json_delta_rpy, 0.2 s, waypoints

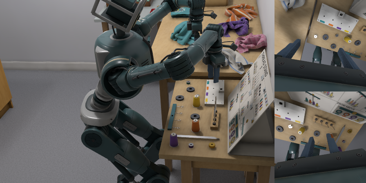R 423 -118 213, 0 0 -100, 40 -91 0, 36. L 368 180 239, 1 0 -100, 0 -100 0, 110. Base. Camera 290 -1539 1021, -12 85 -52, 99 8 -9

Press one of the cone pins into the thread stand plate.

{"right": {"position": {"x": 12.5, "y": 17.0, "z": -33.0}, "rotation": {"roll": 0.3, "pitch": -0.4, "yaw": 5.5}, "grip": 0.20}, "left": {"rotation": {"roll": 0.0, "pitch": 0.1, "yaw": 0.0}}, "base": {"forward": -0.1, "left": -0.1, "turn_left": 0.0}}
